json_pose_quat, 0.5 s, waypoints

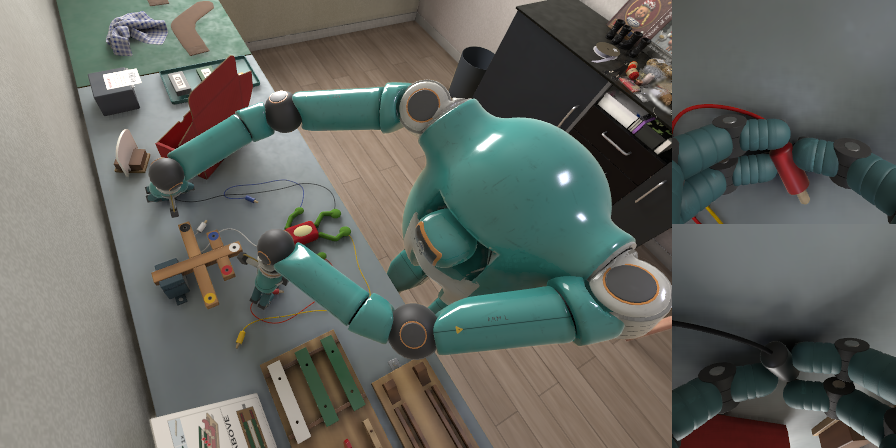R 551 -581 6, 3 -49 -87, 98 -15 12, 4, tips 0 -12 129, 12 12 130, -12 7 130. L 450 -186 2, 9 -5 -99, -85 -52 -6, 4, tips 0 13 130, 12 -5 130, -12 -11 132. Base. Camera 569 133 865, -36 -39 -84, -83 54 11
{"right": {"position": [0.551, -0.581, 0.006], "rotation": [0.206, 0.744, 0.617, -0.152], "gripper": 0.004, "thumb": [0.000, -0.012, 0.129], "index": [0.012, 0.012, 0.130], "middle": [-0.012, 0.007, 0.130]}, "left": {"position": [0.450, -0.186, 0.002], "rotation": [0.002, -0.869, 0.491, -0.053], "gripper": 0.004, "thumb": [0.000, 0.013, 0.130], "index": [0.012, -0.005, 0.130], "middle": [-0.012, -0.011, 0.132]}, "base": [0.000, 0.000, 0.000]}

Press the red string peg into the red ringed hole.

{"right": {"position": [0.548, -0.573, 0.017], "rotation": [0.195, 0.777, 0.580, -0.150], "gripper": 0.000, "thumb": [0.000, -0.009, 0.128], "index": [0.012, 0.005, 0.127], "middle": [-0.012, 0.007, 0.131]}, "left": {"position": [0.451, -0.189, 0.013], "rotation": [-0.051, -0.853, 0.502, -0.134], "gripper": 0.000, "thumb": [0.000, 0.010, 0.129], "index": [0.012, -0.006, 0.130], "middle": [-0.012, -0.006, 0.130]}}
